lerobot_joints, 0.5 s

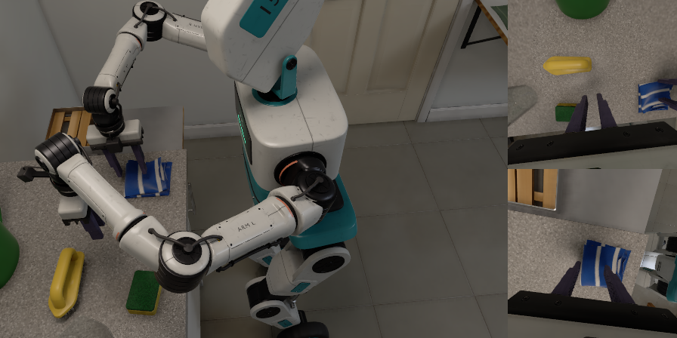R joints 106 25 -100 94 -73 87 -17, 446 -82 45, -6 1 -100, -99 10 6, 57. L joints 106 29 -85 80 -78 104 -133, 510 155 141, 0 0 -100, -10 -99 0, 23. Torso joints 330. Base. Camera 267 755 1021, -12 -61 -78, -98 20 -1
{"right_j1.pos": 105.6, "right_j2.pos": 24.9, "right_j3.pos": -99.7, "right_j4.pos": 94.1, "right_j5.pos": -72.7, "right_j6.pos": 87.0, "right_j7.pos": -16.9, "right_grip.pos": 44, "left_j1.pos": 105.6, "left_j2.pos": 29.3, "left_j3.pos": -85.2, "left_j4.pos": 80.3, "left_j5.pos": -78.4, "left_j6.pos": 104.1, "left_j7.pos": -132.8, "left_grip.pos": 18, "t1.pos": 330.3, "forward.pos": 0.0, "left.pos": 0.0, "turn_left.pos": 0.0}

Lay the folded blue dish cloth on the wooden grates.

{"right_j1.pos": 104.8, "right_j2.pos": 24.4, "right_j3.pos": -100.2, "right_j4.pos": 92.8, "right_j5.pos": -73.9, "right_j6.pos": 86.2, "right_j7.pos": -17.8, "right_grip.pos": 44, "left_j1.pos": 105.6, "left_j2.pos": 29.3, "left_j3.pos": -85.2, "left_j4.pos": 80.2, "left_j5.pos": -78.4, "left_j6.pos": 104.1, "left_j7.pos": -132.8, "left_grip.pos": 18, "t1.pos": 330.2, "forward.pos": -0.1, "left.pos": 0.0, "turn_left.pos": 0.0}
